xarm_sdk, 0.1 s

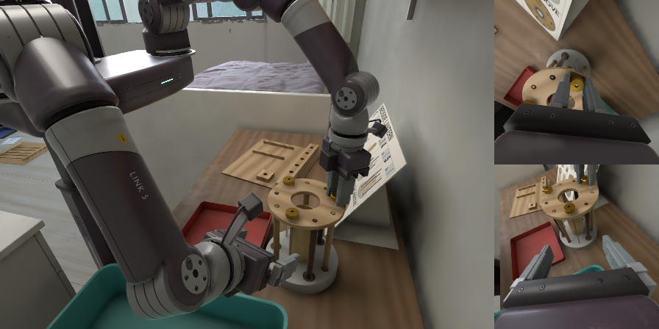R 507 -109 226, 5 82 -57, 100 -7 -1, 94. L 573 103 223, -1 1 -100, 75 -67 -2, 26. Base. Camera 666 -402 598, -46 72 -52, 86 51 -4
right.set_servo_cartesian([507.4, -109.1, 225.7, -179.1, -55.3, 85.3])
right.set_gripper_position(850)
left.set_servo_cartesian([572.8, 102.6, 223.4, -179.1, -0.2, 48.2])
left.set_gripper_position(238)
base.move(0.0, 0.0, 0.0)

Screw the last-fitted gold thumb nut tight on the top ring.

right.set_servo_cartesian([507.7, -109.3, 225.5, -179.1, -55.2, 85.3])
left.set_servo_cartesian([573.0, 102.1, 223.3, -179.6, -0.1, 48.0])
left.set_gripper_position(0)
